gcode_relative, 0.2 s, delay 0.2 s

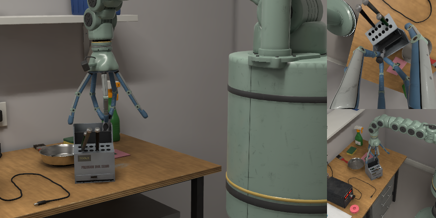R 650 64 168, -4 -1 -100, 88 -48 -3, 16, tips 0 -14 192, 102 -33 189, 7 10 190, -9 13 191, -113 -37 186. Camera -700 899 494, 77 -60 -19, -62 -79 0

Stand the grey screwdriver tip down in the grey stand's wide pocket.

G91 G1 X0.0 Y0.0 Z0.0 A0.0 B0.0 C0.0 S18.8
M100 (thumb) 0.0 -3.1 1.0
M100 (middle) 2.1 1.1 0.0
M100 (ring) -3.2 3.3 1.1
M100 (little) 1.7 1.2 1.4
